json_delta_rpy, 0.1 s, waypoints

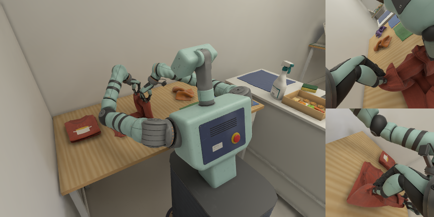R 505 101 946, -1 0 -100, 21 98 0, 0, tips 10 28 104, 17 38 104, 4 41 105. L 629 110 946, 0 0 -100, -35 94 -1, 0, tips 12 -31 105, 18 -42 105, 6 -44 106. Base. Camera -401 466 1523, 74 -39 -55, -48 -87 -4

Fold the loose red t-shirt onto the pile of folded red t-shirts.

{"right": {"position": {"x": -7.4, "y": 57.9, "z": -13.5}, "rotation": {"roll": 0.1, "pitch": -0.2, "yaw": -2.4}, "thumb": {"thumb_x": 6.5, "thumb_y": 35.8, "thumb_z": -18.8}, "index": {"index_x": -2.8, "index_y": -20.9, "index_z": -13.0}, "middle": {"middle_x": 0.5, "middle_y": -12.5, "middle_z": -7.5}}, "left": {"position": {"x": -7.7, "y": 57.2, "z": -13.7}, "rotation": {"roll": 0.3, "pitch": 0.1, "yaw": -1.7}, "thumb": {"thumb_x": 5.4, "thumb_y": -35.9, "thumb_z": -20.0}, "index": {"index_x": -2.8, "index_y": 22.3, "index_z": -12.1}, "middle": {"middle_x": -2.3, "middle_y": 12.8, "middle_z": -7.4}}, "base": {"forward": -0.3, "left": 0.0, "turn_left": 0.0}}
